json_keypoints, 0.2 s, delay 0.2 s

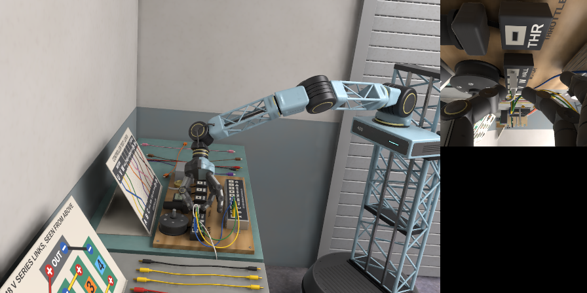R 1002 89 910, 23 61 -76, -92 39 4, 22, tips 0 -23 176, 30 81 178, 0 23 178, -30 80 178. Base. Camera 1528 1372 1612, -40 -86 -32, -92 39 8
{"arm": {"points": [974.2, 16.2, 1001.3, 1021.5, 81.1, 909.7, 982.7, 97.8, 911.2], "thumb": [0.0, -23.0, 176.0], "index": [30.3, 80.6, 178.2], "middle": [0.0, 22.6, 177.7], "ring": [-30.3, 80.4, 177.9]}, "base": [0.0, 0.0, 0.000]}

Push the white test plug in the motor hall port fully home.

{"arm": {"points": [974.3, 16.2, 1001.8, 1013.2, 84.7, 910.5, 991.0, 94.2, 911.3], "thumb": [0.0, -15.0, 176.0], "index": [30.3, 80.3, 178.5], "middle": [0.0, 12.6, 175.7], "ring": [-30.3, 81.0, 178.5]}, "base": [0.1, 0.0, 0.000]}
